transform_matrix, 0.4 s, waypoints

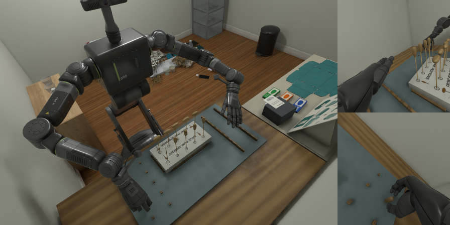R 588 -285 59, 0 0 -100, 99 14 0, 27, tips 15 25 124, 24 68 126, 6 67 126, -10 40 66, -21 39 60. L 520 240 116, 3 -55 -84, -81 47 -34, 29, tips 56 -104 74, 27 -143 97, 4 -153 102, -18 -145 97, -40 -123 85. Base. Camera 929 -308 878, -59 35 -72, 60 80 -10
right matrix: -0.137 0.991 0.000 0.588 0.991 0.137 -0.001 -0.285 -0.001 0.000 -1.000 0.059; gripper: 0.027; thumb: 0.015 0.025 0.124; index: 0.024 0.068 0.126; middle: 0.006 0.067 0.126; ring: -0.010 0.040 0.066; little: -0.021 0.039 0.060
left matrix: -0.581 -0.813 0.032 0.520 -0.691 0.472 -0.547 0.240 0.430 -0.341 -0.836 0.116; gripper: 0.029; thumb: 0.056 -0.104 0.074; index: 0.027 -0.143 0.097; middle: 0.004 -0.153 0.102; ring: -0.018 -0.145 0.097; little: -0.040 -0.123 0.085
base: 0.000 0.000 0.000

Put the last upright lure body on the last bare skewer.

right matrix: -0.137 0.991 0.002 0.588 0.991 0.137 -0.001 -0.285 -0.001 0.002 -1.000 0.056; gripper: 0.021; thumb: 0.015 0.028 0.124; index: 0.024 0.065 0.126; middle: 0.006 0.065 0.125; ring: -0.010 0.041 0.066; little: -0.020 0.039 0.060
left matrix: -0.582 -0.813 0.033 0.519 -0.691 0.472 -0.548 0.240 0.429 -0.341 -0.836 0.116; thumb: 0.056 -0.104 0.075; ring: -0.018 -0.145 0.098; little: -0.040 -0.123 0.086
